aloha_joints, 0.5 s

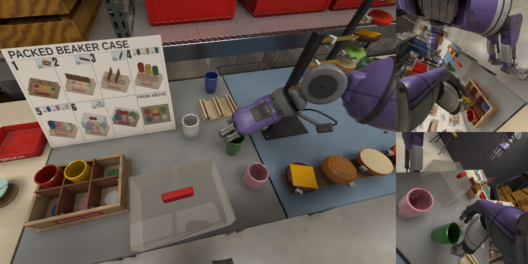R joints 95 74 -85 123 101 -43 -72, 417 -175 108, 38 7 -92, -19 98 0, 63, tips 15 8 124, 24 86 125, 6 85 125, -10 40 66. L joints 93 131 -68 129 143 -69 -111, 241 375 258, 38 2 -92, 6 100 5, 13, tips 15 -33 124, 23 -60 125, 6 -61 125, -10 -40 66. Torso joints 427. Base. Head -10 54. Camera 160 -13 499, 58 -10 -81, -18 -98 0
[1.615, 2.292, -1.182, 2.250, 2.500, -1.210, -1.939, 0.13, 0.015, -0.033, 0.124, 0.023, -0.060, 0.125, 0.006, -0.061, 0.125, -0.010, -0.040, 0.066, 1.649, 1.294, -1.477, 2.141, 1.755, -0.750, -1.253, 0.66, 0.015, 0.008, 0.124, 0.024, 0.086, 0.125, 0.006, 0.085, 0.125, -0.010, 0.040, 0.066, 0.427, 0.000, 0.000, 0.000, -0.176, 0.943]

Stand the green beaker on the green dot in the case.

[1.615, 2.292, -1.182, 2.250, 2.500, -1.210, -1.939, 0.14, 0.015, -0.033, 0.124, 0.023, -0.060, 0.125, 0.006, -0.061, 0.125, -0.010, -0.041, 0.065, 1.605, 1.277, -1.491, 2.109, 1.747, -0.708, -1.292, 0.66, 0.015, 0.007, 0.124, 0.024, 0.086, 0.125, 0.006, 0.086, 0.125, -0.010, 0.040, 0.066, 0.427, 0.000, 0.000, 0.000, -0.176, 0.943]
